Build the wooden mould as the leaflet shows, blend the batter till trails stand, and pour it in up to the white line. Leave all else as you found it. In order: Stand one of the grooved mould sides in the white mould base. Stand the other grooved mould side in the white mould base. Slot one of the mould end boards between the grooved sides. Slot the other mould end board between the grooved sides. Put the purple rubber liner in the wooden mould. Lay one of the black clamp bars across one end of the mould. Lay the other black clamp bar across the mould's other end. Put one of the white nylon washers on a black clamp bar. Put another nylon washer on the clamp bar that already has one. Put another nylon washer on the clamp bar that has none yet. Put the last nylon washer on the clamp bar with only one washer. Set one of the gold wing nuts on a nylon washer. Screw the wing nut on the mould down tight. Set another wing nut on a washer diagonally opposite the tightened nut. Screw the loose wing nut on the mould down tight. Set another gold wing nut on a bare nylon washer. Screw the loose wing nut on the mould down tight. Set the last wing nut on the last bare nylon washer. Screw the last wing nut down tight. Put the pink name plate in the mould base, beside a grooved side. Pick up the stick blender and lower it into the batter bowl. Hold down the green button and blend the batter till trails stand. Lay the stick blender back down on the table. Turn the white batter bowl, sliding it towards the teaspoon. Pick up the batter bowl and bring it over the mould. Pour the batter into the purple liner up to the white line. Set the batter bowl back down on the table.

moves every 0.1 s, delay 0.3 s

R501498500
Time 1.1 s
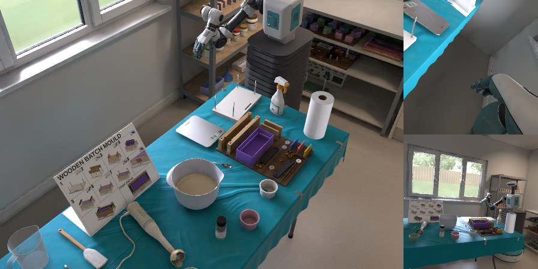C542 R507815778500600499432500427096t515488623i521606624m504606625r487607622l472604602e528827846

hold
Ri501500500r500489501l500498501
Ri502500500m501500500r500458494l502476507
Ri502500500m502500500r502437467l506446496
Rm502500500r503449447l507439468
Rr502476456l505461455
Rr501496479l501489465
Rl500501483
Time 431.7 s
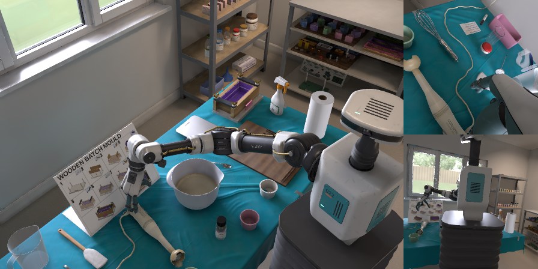C542 R440805499513597521456524414096t515488623i523606624m506606625r490540566l479539559e521759527

B511498495
B509498496
B507498497
B504499498
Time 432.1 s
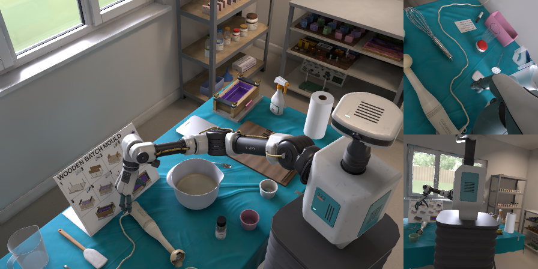C542 R435805499514597520454524415096t515488623i523606624m506606625r490540566l479539559e516759525

hold
hold
hold
hold
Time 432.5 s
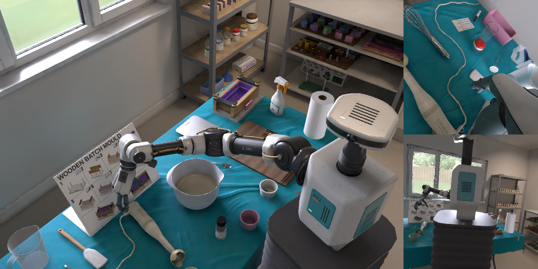C542 R433806499514597520453524415096t515488623i523606624m506606625r490540566l479539559e514759525

hold
hold
hold
hold
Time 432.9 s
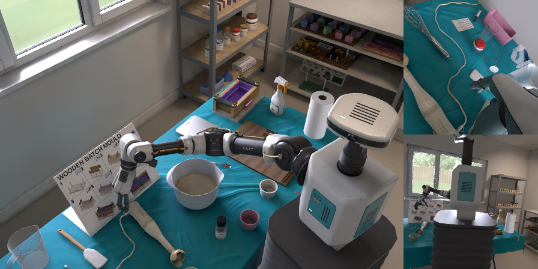C542 R433805500514597520453524415096t515488623i523606624m506606625r490540566l479539559e514759525

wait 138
R503504500499502501500t500517502i500488501m500488500
R505512501498504501500
R509526503497508502500t500514501i501488500m500488500
R512537504496512504500t500503500i501497500m500495500
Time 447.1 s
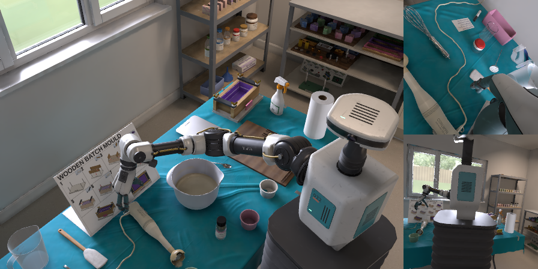C542 R433805500514597520453524415096t515488623i523606624m506606625r490540566l479539559e514759525

R514547505495515505500t500501500i500495500m500495500
R515550505494516505500t500502500i500499500m500499500
R515550505494516505500t500507500i500497500m500498500r500500499l500500499
R513546504495515506500t500501500i500499500r500500501l500499500
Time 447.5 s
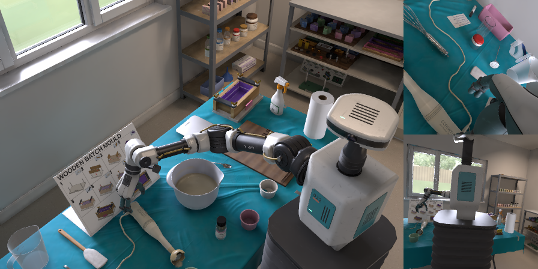C542 R435815500513598515444520419072t515505625i524592625m506593625r490540566l479539559e519758531

R510535503497511505500t500505500i500496500m500495500r500500499l500500499
R507521501498507503500t500497500i500499500m500498500r500500501l500500501
R504509500
hold
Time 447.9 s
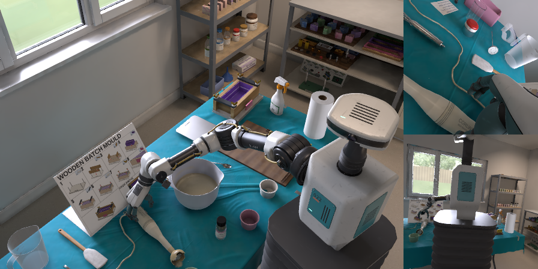C542 R441835502509599506428510432066t515508625i524589626m506590625r490540565l479539559e527760536

Ri500501500
hold
hold
hold
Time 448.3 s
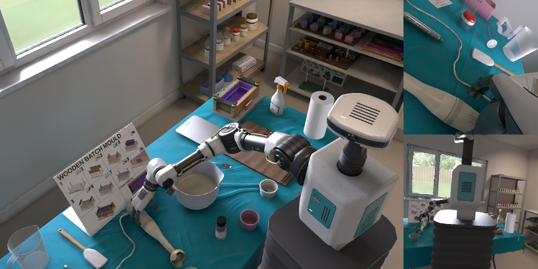C542 R442841503506600503423507436067t515506625i524588626m506588625r490540566l478539560e530764536

hold
R500498499
hold
hold
R501498499
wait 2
R501502499
R500506500
R500513500
